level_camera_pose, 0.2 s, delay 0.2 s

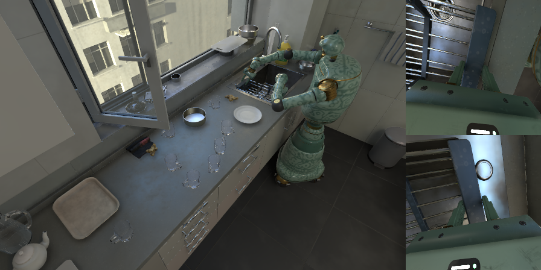R 354 1125 1824, -41 91 -1, -71 -31 63, 40. L 616 1121 1565, 17 96 21, 75 1 -66, 39. Base. Camera 1137, -2 71 71, 100 3 0
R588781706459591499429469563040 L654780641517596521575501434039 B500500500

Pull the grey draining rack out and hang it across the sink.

R588782706460591500429469563054 L654781641517596520575501434053
